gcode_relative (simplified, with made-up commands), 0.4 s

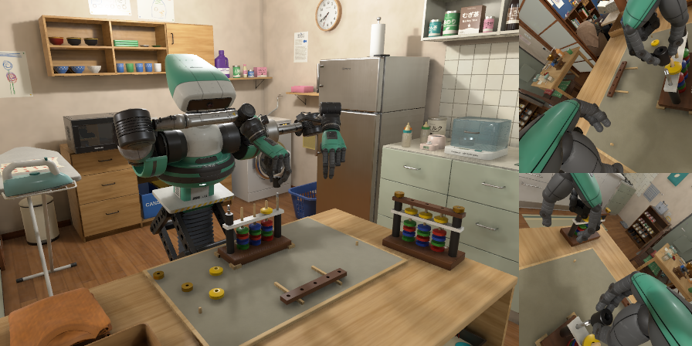R 436 76 230, 0 1 -100, 90 43 1, 16, tips 15 30 124, 24 59 125, 6 62 125, -10 43 55, -22 42 50. L 476 255 229, 0 0 -100, -77 64 0, 54, tips 15 -12 125, 23 -81 126, 6 -81 126, -10 -40 66, -21 -39 59. Base. Camera 1298 -607 557, -78 56 -27, 59 81 -2

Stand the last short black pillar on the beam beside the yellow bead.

T1 G91 G1 X-0.5 Y1.6 Z-6.7 A0.0 B0.0 C0.0 S1.4
T1 M100 (thumb) 0.0 -3.0 1.0
T1 M100 (index) 0.0 1.0 1.0
T1 M100 (middle) 0.3 1.8 1.7
T2 G91 G1 X0.0 Y0.0 Z0.0 A0.0 B0.0 C0.0 S54.3
